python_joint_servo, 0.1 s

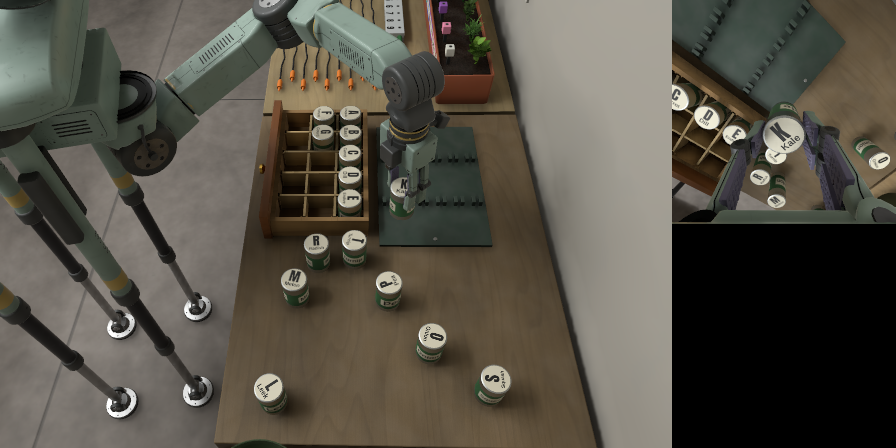R joints -28 110 78 94 70 99 -96, 696 -192 166, 2 -1 -100, 44 -90 1, 46. Torso joints 562. Base. Camera 480 -780 930, 8 57 -82, 98 -19 -3
arm.servo_j([-0.493, 1.917, 1.365, 1.641, 1.220, 1.728, -1.671])
arm.gripper.move(0.046)
torso.move(0.562)
base.move(0.000, 0.000, 0.000)

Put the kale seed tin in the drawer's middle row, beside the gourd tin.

arm.servo_j([-0.681, 1.857, 1.258, 1.834, 1.207, 1.778, -1.268])
arm.gripper.move(0.043)
